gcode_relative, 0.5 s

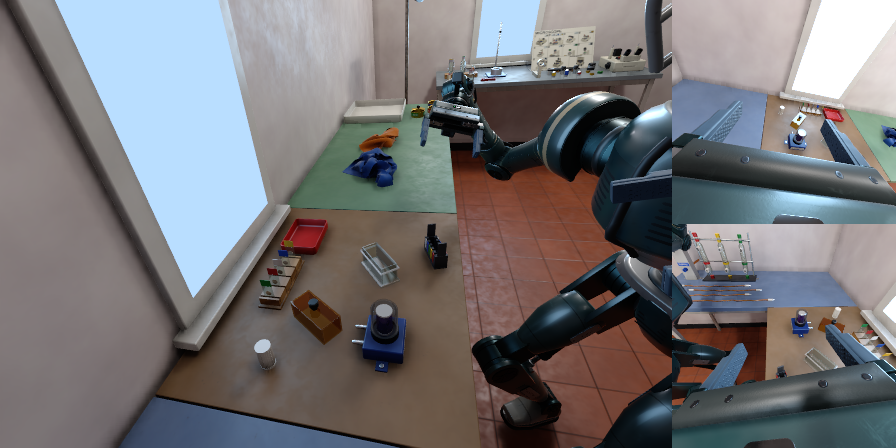R 307 -309 304, 44 81 -38, 90 -37 25, 110. L 393 212 429, 84 -46 -27, -48 -88 2, 110. Base. Camera 660 392 603, -8 -84 -54, -98 16 -10

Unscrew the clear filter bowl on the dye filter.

M100 (base) 36.4 -48.0 6.3
